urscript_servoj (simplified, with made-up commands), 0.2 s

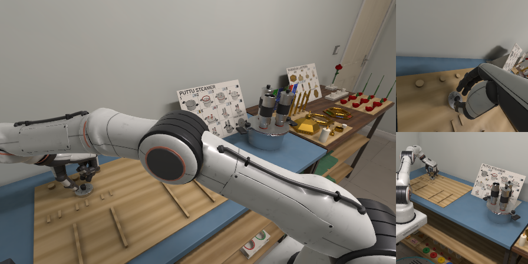R joints -40 61 44 -66 93 71, 730 384 62, 0 0 -100, 64 -76 1, 28, tips 21 42 176, 34 91 178, 9 91 178, -14 57 94, -30 55 85. Torso joints 527. Base. Camera 79 341 571, 70 -51 -50, -58 -82 2
servoj([-0.6950, 1.0715, 0.7594, -1.1542, 1.6250, 1.2424])
rq_move(203)
set_thumb([0.021, 0.042, 0.176])
set_index([0.034, 0.091, 0.178])
set_middle([0.009, 0.091, 0.178])
set_ring([-0.014, 0.057, 0.094])
set_little([-0.030, 0.055, 0.085])
set_torso([0.527])
set_base([0.000, 0.000, 0.0000])

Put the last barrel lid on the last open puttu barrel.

servoj([-0.6946, 1.0810, 0.7779, -1.1456, 1.5945, 1.2742])
rq_move(202)
set_base([0.000, 0.000, 0.0003])
